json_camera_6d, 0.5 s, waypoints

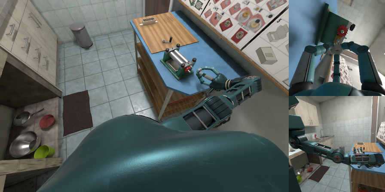R 342 -147 650, -62 -61 50, 1 -64 -77, 28, tips 0 -21 152, 20 11 152, -20 12 152. Base. Camera 589, 0 -47 -88
{"arm": {"position": [0.342, -0.147, 0.650], "rotation": [-0.788, 0.472, -0.396, 0.008, -0.636, -0.772], "gripper": 0.028, "thumb": [0.000, -0.021, 0.152], "index": [0.020, 0.011, 0.152], "middle": [-0.020, 0.012, 0.152]}, "base": [0.000, 0.000, 0.000]}

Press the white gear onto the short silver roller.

{"arm": {"position": [0.320, -0.156, 0.662], "rotation": [-0.829, 0.302, -0.472, 0.235, -0.577, -0.782], "gripper": 0.014, "thumb": [0.000, -0.006, 0.146], "index": [0.001, 0.000, 0.142], "middle": [0.001, 0.001, 0.141]}, "base": [0.000, 0.000, 0.000]}
